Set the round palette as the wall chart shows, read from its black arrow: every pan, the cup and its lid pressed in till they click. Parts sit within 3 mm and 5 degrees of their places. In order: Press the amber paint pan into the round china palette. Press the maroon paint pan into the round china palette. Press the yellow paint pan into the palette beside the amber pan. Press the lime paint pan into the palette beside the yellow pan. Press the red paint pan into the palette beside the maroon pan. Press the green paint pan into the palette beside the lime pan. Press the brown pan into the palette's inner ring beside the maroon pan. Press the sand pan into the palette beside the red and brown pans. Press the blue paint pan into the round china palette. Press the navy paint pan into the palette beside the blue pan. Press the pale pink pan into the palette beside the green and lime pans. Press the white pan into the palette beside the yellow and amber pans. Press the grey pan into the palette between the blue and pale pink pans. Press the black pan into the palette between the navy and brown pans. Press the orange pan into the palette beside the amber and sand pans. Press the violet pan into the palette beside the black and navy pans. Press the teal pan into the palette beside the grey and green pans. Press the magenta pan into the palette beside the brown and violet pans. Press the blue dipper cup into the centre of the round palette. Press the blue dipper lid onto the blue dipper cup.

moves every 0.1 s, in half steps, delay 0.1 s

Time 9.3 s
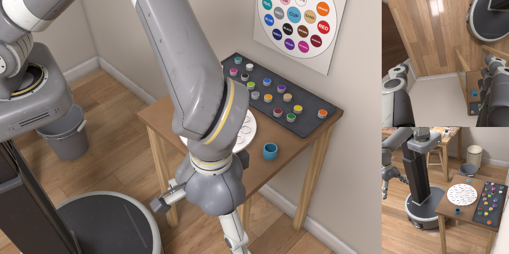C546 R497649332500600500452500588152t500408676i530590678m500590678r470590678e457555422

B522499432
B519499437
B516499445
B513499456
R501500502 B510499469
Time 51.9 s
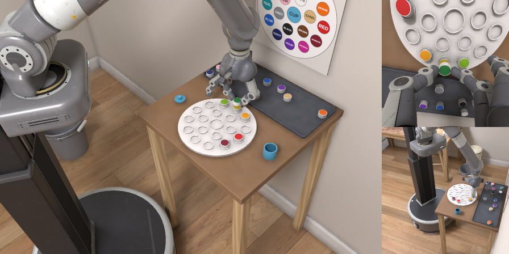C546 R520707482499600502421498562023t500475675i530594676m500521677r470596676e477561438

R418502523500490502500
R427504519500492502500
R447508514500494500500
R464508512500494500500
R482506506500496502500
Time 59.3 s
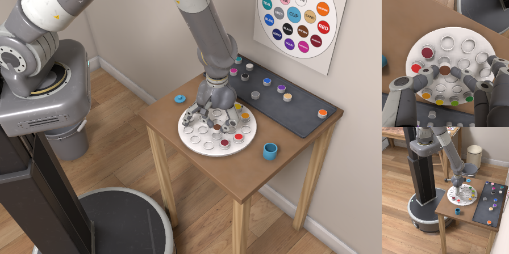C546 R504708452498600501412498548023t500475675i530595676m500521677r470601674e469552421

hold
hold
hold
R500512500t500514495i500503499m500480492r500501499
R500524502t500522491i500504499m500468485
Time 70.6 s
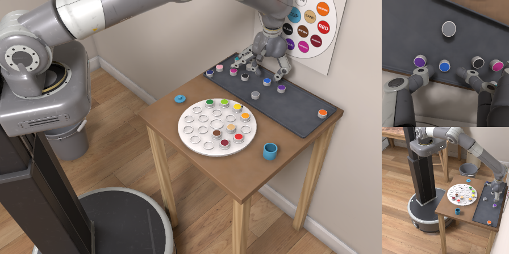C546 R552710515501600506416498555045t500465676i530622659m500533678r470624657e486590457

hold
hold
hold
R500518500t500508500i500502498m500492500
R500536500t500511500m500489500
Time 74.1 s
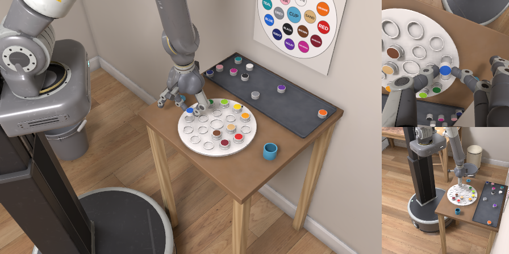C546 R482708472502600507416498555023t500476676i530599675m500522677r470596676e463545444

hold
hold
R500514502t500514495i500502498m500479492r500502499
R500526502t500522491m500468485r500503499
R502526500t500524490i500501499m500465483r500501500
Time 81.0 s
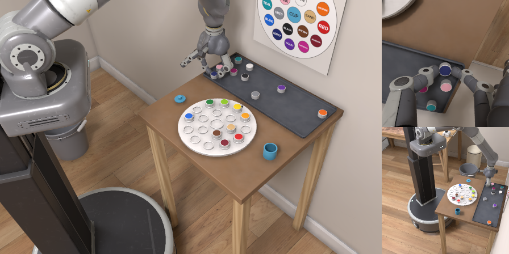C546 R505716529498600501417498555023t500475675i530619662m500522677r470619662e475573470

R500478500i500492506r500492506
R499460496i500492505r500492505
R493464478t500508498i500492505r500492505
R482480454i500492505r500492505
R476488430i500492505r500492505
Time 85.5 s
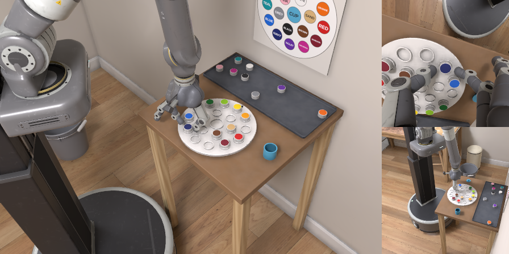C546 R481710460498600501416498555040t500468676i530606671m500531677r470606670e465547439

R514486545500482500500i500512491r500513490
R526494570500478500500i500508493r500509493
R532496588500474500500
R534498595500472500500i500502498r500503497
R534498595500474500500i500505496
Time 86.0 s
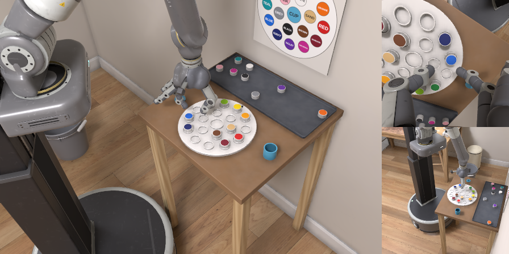C546 R487707477498600500407498537045t500465676i530621660m500533677r470624658e466547440

R534498595500474500500i500503497
R534500595502472500500i500504497
R534502595502472500500i500501499
R535502593500474498500
R534502595500474498500
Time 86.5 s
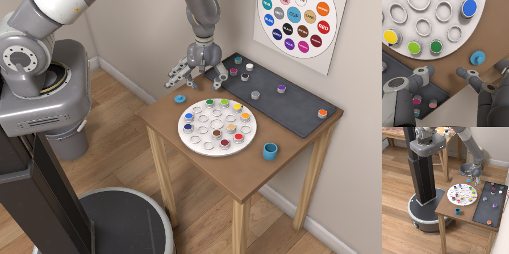C546 R496707503497600500401497512045t500465676i530625657m500533677r470624657e472557449

R534504595500472498500i500502498
R534504595500472498500
R533506593500474500500
R530506586502476500500
R527508575502476499500
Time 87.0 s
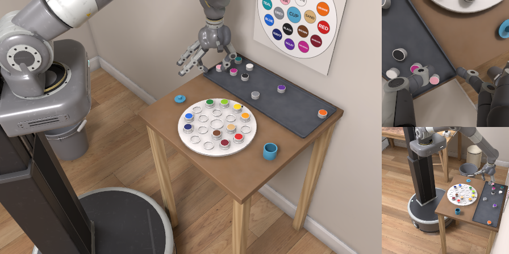C546 R505708529497600499401497486045t500465676i530623659m500533677r470624657e477571462

R521510557502478499500
R515510539500482498500
R508506518500490498500
hold
hold
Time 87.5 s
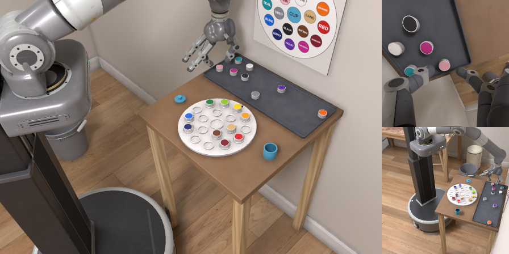C546 R510710540498600499404497471045t500465676i530623659m500533677r470624657e478581470

hold
hold
R502518500t500508500i500502498m500493500
R502536500t500511500m500489500
R501530502t500511500
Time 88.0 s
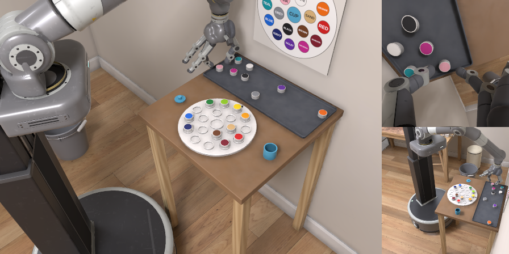C546 R510713540498600499404498471040t500467676i530623659m500531677r470624657e478581470

R502512500t500511500m500489500
Rt500501500m500499500
Rt500503499i500501499m500494498r500497503
Rt500506497i500496503m500489496r500494505
Rt500507497i500493506m500488496r500493506
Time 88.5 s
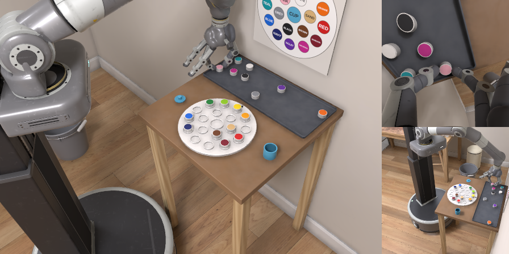C546 R510716540498600499404498471024t500475676i530621660m500523677r470623658e479584471

Rt500508497i500492506m500488496r500492506
R498496500t500508498i500494504r500492506
R498478500i500495503r500492506
R499462496500502500500i500493504r500492505
R499464477500510500500i500492505r500492505
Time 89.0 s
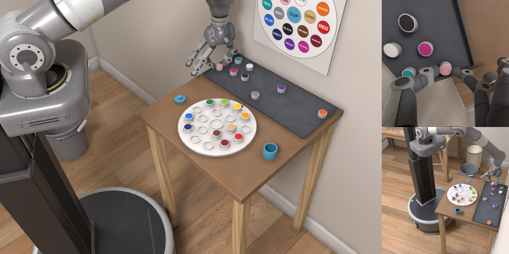C546 R510713540498600499404498471023t500476675i530610669m500522677r470612667e478583471

R497478454502518500500i500492505r500492505
R494488426502524500500i500493504r500492505
R494490408500528500500r500492505
R492490401500528500500r500492504
R492492401500528502500i500498501
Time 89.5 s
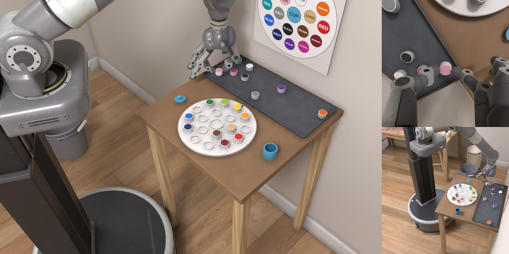C546 R509708522499600500400499491023t500476675i530600674m500522677r470600674e478571460

R492496399500530502500e497466439
R494498400500530502500i500498501r500498501
R492498401500528502500
R493500403498528500500
R494502410498526500500
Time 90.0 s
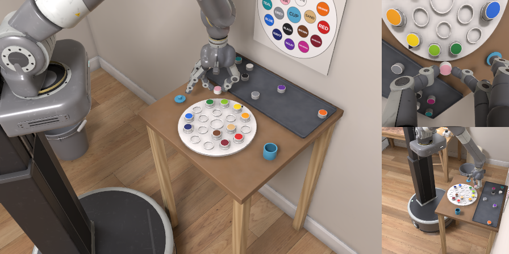C546 R506707495499600501402498519023t500476675i530598675m500522677r470595676e475560444

R493504420500524502500
R495508439500522502500
R498510460500518502500
R499506481498510501500
R500502494498504500500
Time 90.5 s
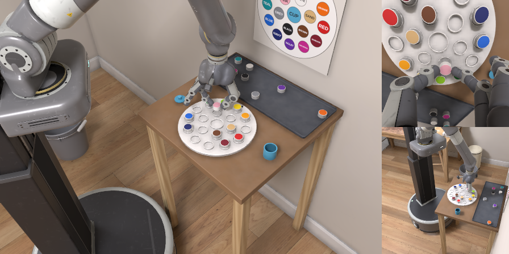C546 R505708478498600501408498539023t500476675i530598675m500522677r470595676e473556435

hold
hold
R501512502t500510497m500484495r500501499
R501522502t500517493i500501499m500473489r500504498
R500524500t500523490i500500499m500466484r500502499
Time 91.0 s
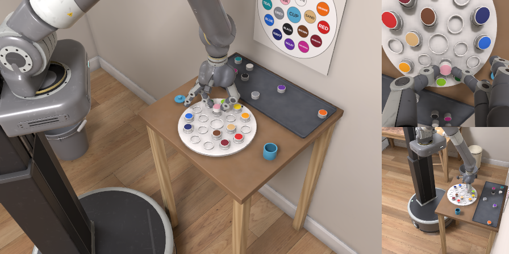C546 R505710478498600500408498539022t500476675i530598675m500522677r470595676e474557436

R500518500i500499500m500466484
R500518500t500524490i500498501m500465483r500498501
R500522500t500523490i500497501
R500518500r500498501
hold
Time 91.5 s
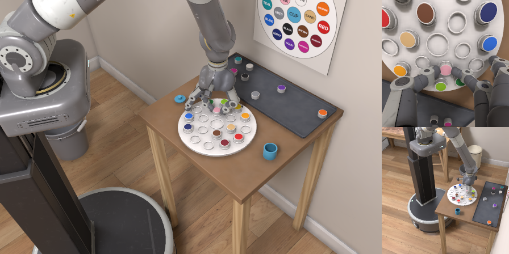C546 R505714478499600501408499540020t500478675i530596676m500522677r470596676e476560438

R500508500
R500500500
R500500500
R500500500
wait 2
R500498500t500512496m500481493
R500496500t500499500m500499500
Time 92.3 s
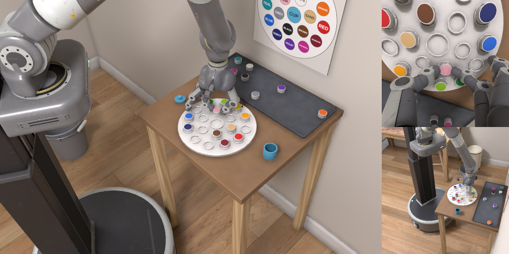C546 R505714478498600500408498539021t500477675i530595676m500522677r470595676e476560438

Rt500499500m500501500
Rt500498500m500502500
R500496500t500497500m500503500
R500492500t500491500i500509496m500508500r500508496
R500478500t500490500i500516491m500509500r500517491
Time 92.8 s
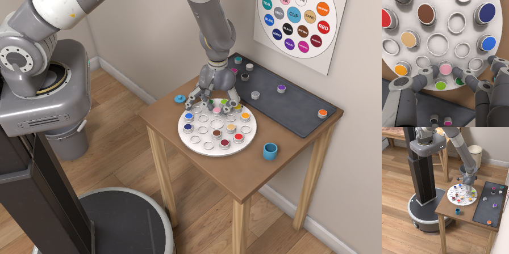C546 R505713478498600500408498539028t500474675i530595676m500525678r470596676e475559438

R501466502i500517491m500507500r500523486
R510470519502504500500i500516490r500516489
R521484538502508499500i500513491r500511491
R535494560502510499500i500512491r500508493
R540496578504512499500r500507494
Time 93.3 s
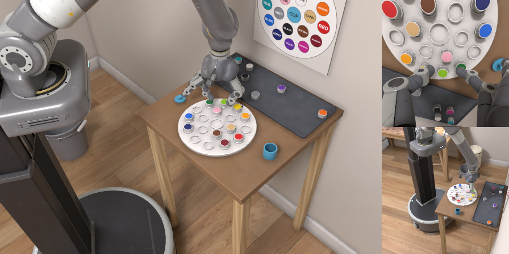C546 R509707484499600502410499543045t500465675i530617663m500533678r470619662e473556437

R543498583505512497500i500505496
R544498581503512497500
R543500583503512497500
R545502583505512497500
R546504581505512497500
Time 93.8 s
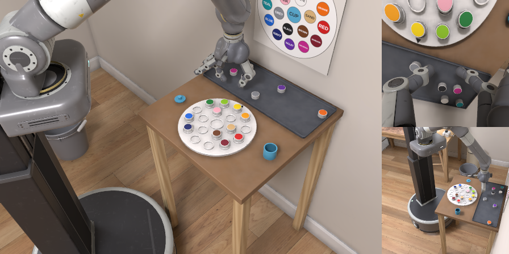C546 R521706507501600505415498553045t500465675i530624657m500533678r470624657e477565448

R544504581505512495500
R543504583505512495500
R543506583505512497500
R541508576503512497500
R535508564503510497500
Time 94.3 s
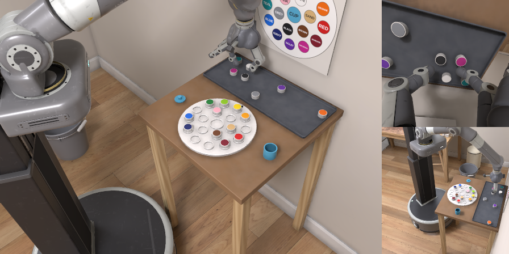C546 R533708530504600508422498563045t500465675i530624657m500533678r470624657e480578462

R527508550505510497500
R518510533505508497500
R511508515503504497500
hold
hold
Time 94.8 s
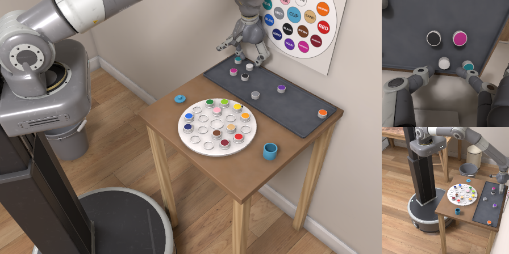C546 R539710540506599510427498568045t500465675i530624657m500533678r470624657e480587470

hold
hold
hold
R498518500t500507500m500493500
R499536498t500511500m500489500
R499530498m500489500
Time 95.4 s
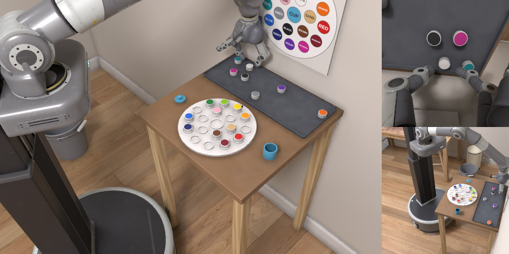C546 R539711540507599510427498568044t500465675i530624657m500532678r470624657e481588470

R502510500t500511500m500489500
Rt500501500m500498500
Rt500503499i500498502m500494498r500497503
Rt500505498i500494505m500489496r500493505
Rt500507497i500491508m500488495r500493506
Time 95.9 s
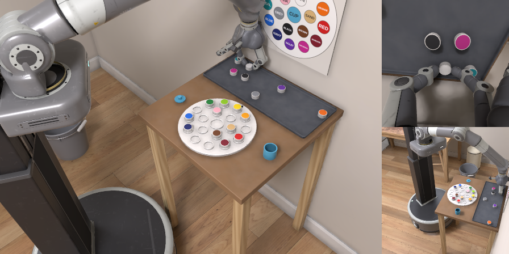C546 R539715539507599510427498568025t500474676i530624658m500523678r470624657e481590471

Rt500508498i500491507m500488496r500492506
R500498500i500492506r500492506
R500480500i500492506r500492506
R497462495t500509497i500492505r500492505
R491464477500502500500i500492505r500492505
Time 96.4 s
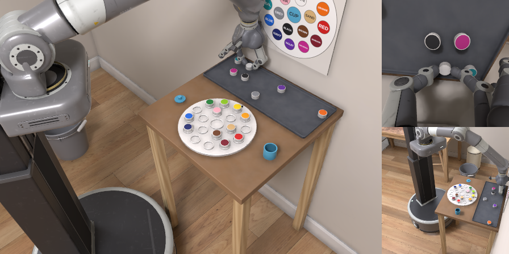C546 R539714539507599510427498568023t500475676i530612667m500521677r470612666e481589470

R484478455i500496503r500492505
R480488431500502500500i500495503r500492505
R474490413500504500500r500492504
R470492406i500499500r500493504
R470494406500502502500i500499500r500495502
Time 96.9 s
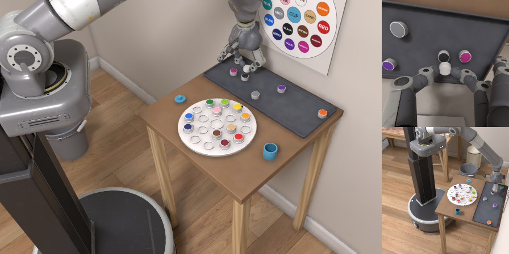C546 R534708525508599510428498570022t500475675i530603673m500521677r470601674e480575460

R469496408500504502500i500498501r500496502
R469496408
R469496408500502502500i500496502
R470498406500504502500
R470500406
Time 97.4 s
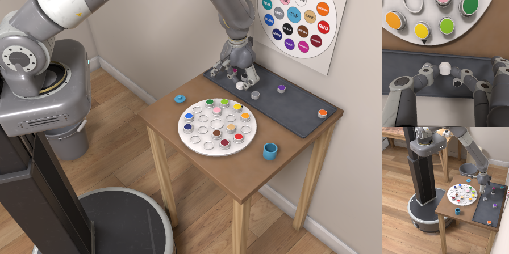C546 R525707499508599510430498572022t500475675i530600674m500521677r470595676e477563445

R469502408498502501500i500498501
R472504415498504501500
R477504426500504500500
R483506444
R487508462
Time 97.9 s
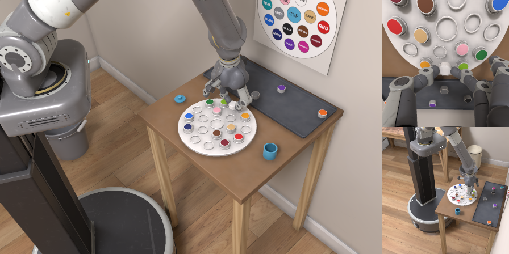C546 R518707476508599510433498574022t500475675i530597676m500521677r470595676e473555433

R495508480498502501500
hold
R500500502
hold
Rt500511497i500500499m500485495r500502499
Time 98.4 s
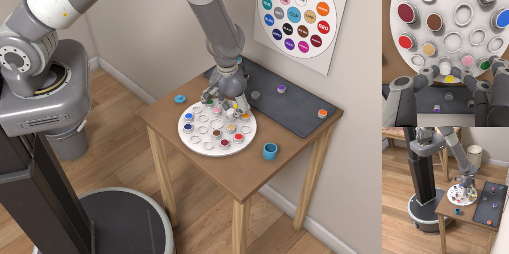C546 R516708470508599509433498575022t500475675i530597676m500521677r470595676e472555431

R498512500t500518493i500502499m500474489r500504498
R498522500t500523490i500501499m500466484r500503499
R500522502t500523490i500499500r500501500
R500518500t500524490i500497501m500465483r500498501
R500520500
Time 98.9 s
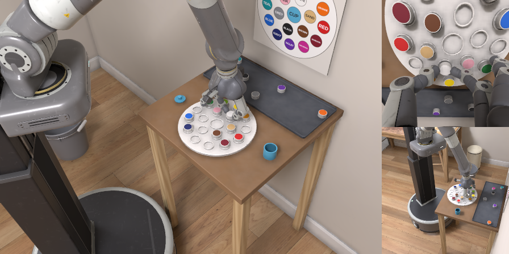C546 R516712471507599509433498574021t500476675i530598675m500520677r470598675e474557432

R500522502
R498520500t500523490i500499501r500499500
R498516501
R498508501
R500502502
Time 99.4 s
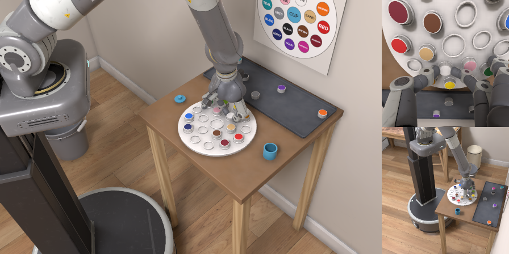C546 R516714470508599509433499574020t500477675i530596676m500521677r470595676e475558433

R500500500
R500500500502500500500
hold
hold
R500500502t500517493m500473488
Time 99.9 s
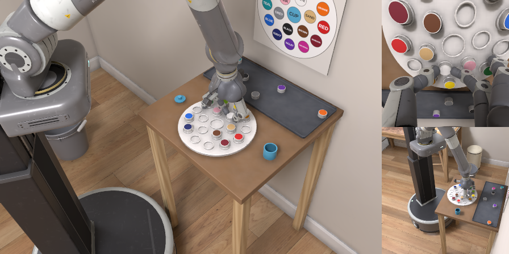C546 R516714470508599510433498575021t500477675i530595676m500521677r470595676e475558432

R500498502t500506498m500490497
Rt500499500m500501500
R500498500t500498500m500502500
R500496500t500497500m500503500
R500492500t500497500m500504500
R500478500t500490500i500514492m500510500r500514492
R501466502t500492500i500520488r500520489
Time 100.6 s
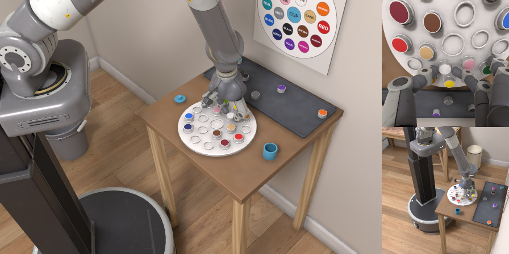C546 R516713471508599510433498574028t500473675i530595676m500524678r470595676e474557432

R513470516498500501500i500521487r500520488
R527482533497500503500t500497501i500516489r500517488
R545494552497500505500i500512491r500511491
R554498563494500507500r500508493
R557500568494500507500r500505496
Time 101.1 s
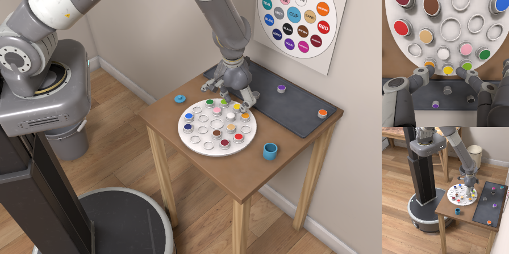C546 R522706477506600508433498574045t500465676i530620661m500533678r470620661e474557433

R559504570495500505500i500502498
R554508565495500503500
R546510557497500503500
R535514542497500503500
R524516527498500501500
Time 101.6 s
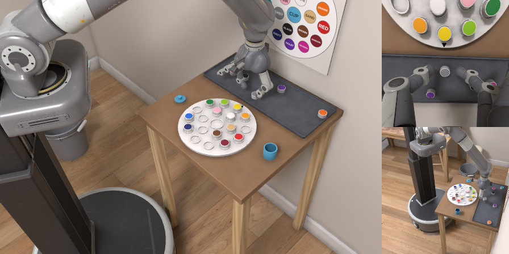C546 R536708495500600503433498575045t500464676i530625657m500533678r470625657e482572445

R513510514
hold
R500498498500500500500
hold
R500500500
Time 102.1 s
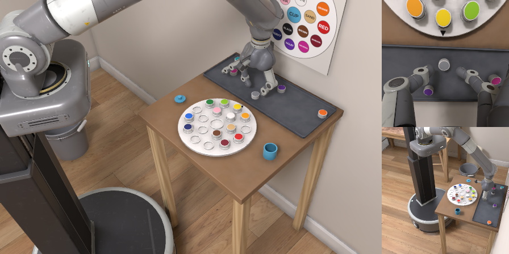C546 R540710499499600502433498575045t500464676i530625657m500533678r470625657e483577448

R498504500t500505500m500497501
R500520500t500512500m500489501
R500536500t500512500m500489500
R500528500t500513500m500487500
R500512500t500503499i500499501m500496499
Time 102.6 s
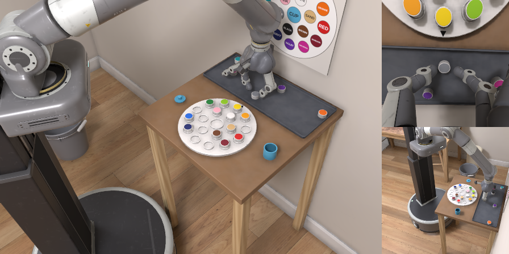C546 R540714499498600502433498575030t500472676i530625657m500526679r470625657e484580449

Rt500504498i500495504m500492497r500496504
Rt500507497i500493506m500487495r500493506
Rt500508497i500493506m500486495r500493506
Rt500509497i500492506r500492506
Ri500492506r500492506
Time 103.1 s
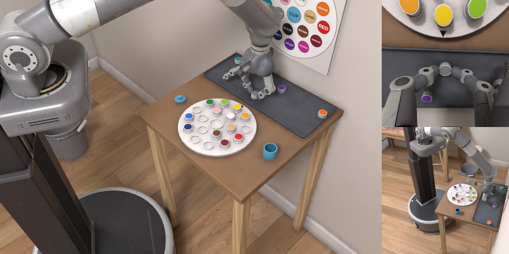C546 R540716499498600502433498575023t500476676i530619662m500522678r470619662e485581449

R500498498i500492506r500492506
R500480498i500492505r500492505
R497460497i500492505r500492505
R478462488500508500500i500492505r500492505
R456478477500516500500i500492505r500492505
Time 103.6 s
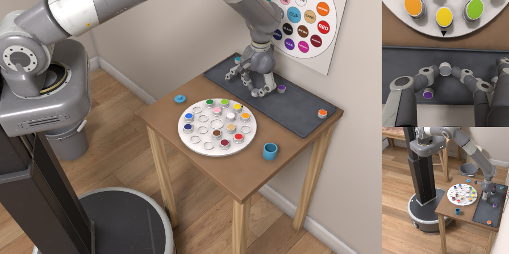C546 R539711498499600502433498575023t500476676i530607670m500522678r470608670e484577448

R435488461500522500500
R417490451500524500500
R410490449500526500500
R410492449500526502500
R410496449500526502500
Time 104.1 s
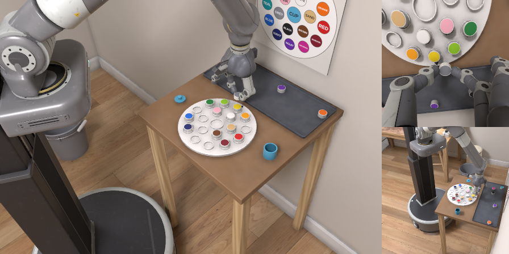C546 R521707488500600502450498587023t500476676i530600675m500522678r470600675e476561444

R412498449500524502500
R417500453500524502500
R428504457500522502500
R446508468500520502500
R464510479500516502500
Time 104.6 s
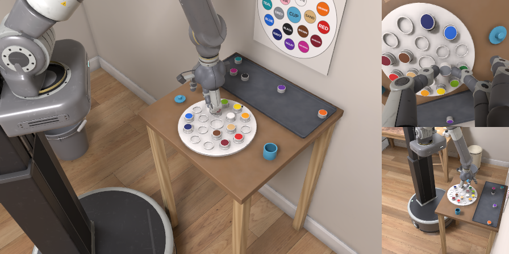C546 R498707475500600503472498596023t500476676i530599675m500522678r470600675e467549443

R482508491500510502500
hold
hold
hold
R500514498t500515495i500502499m500479492r500501499
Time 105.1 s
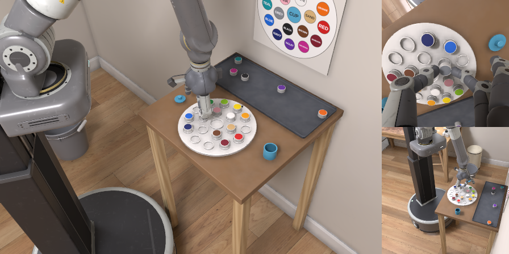C546 R493708472500600503480497598023t500476676i530599675m500522678r470600675e466548444

R501526496t500523491m500467485
R500526498t500524490i500501499m500465483r500500499
R500518500t500524490m500464483r500498501
R500518500i500499500r500496502
R500522500i500497501r500495502
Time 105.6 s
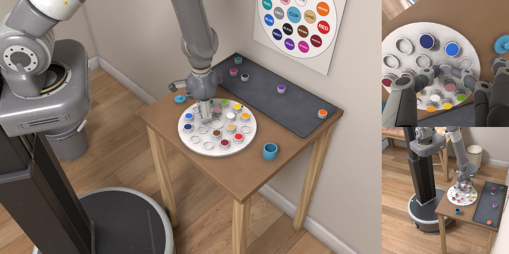C546 R493713472499600502480498598021t500477675i530600674m500521677r470600674e469552446

R500522500i500496502r500497501
hold
R500510500i500497501m500464483r500499500
R500502500
R500502500
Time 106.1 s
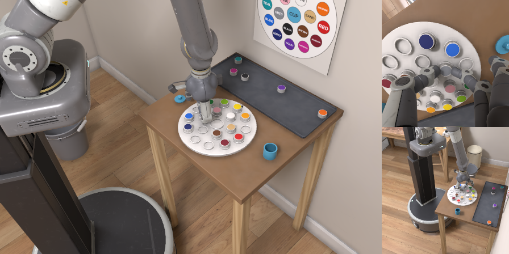C546 R493714471500600503480497598021t500478675i530596676m500521677r470595676e469552446

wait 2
R500500500t500512496m500481493
Rt500501500m500499500
R500500500t500499500m500501500
Rt500497500m500502500
R500498500t500496500m500503500
R500494500t500492500i500508496m500507500r500509496
R500478500t500490500i500516491m500510500r500516491
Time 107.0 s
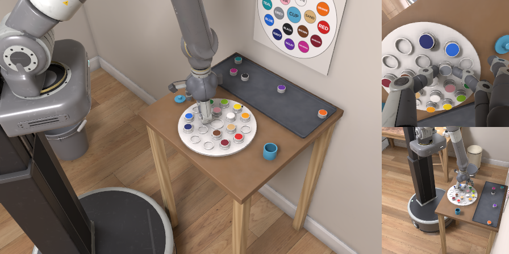C546 R493713472500600502480498598027t500474676i530595676m500524678r470594676e469552446

R501464502i500517491m500507500r500522488
R512470517t500495500i500516490m500504500r500519487
R526484535i500514490r500515489
R540494553i500512491
R550498566r500505496
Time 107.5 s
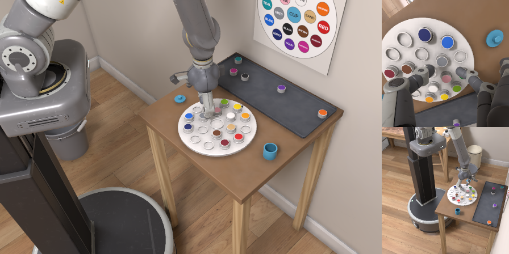C546 R496707475500600503480497598045t500465676i530616664m500533678r470617663e466548445

R552498573i500505496
R552498573r500505496
R554500571r500504496
R554502571r500503497
R552502573r500503497
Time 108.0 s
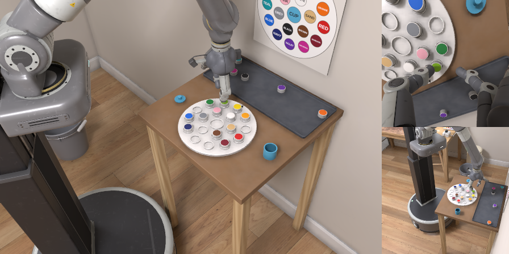C546 R510707494499600502480498598045t500465676i530625657m500533678r470622659e471557452

R552502573r500505496
R554504571
R553508569
R548508565r500501499
R543508558500498498500
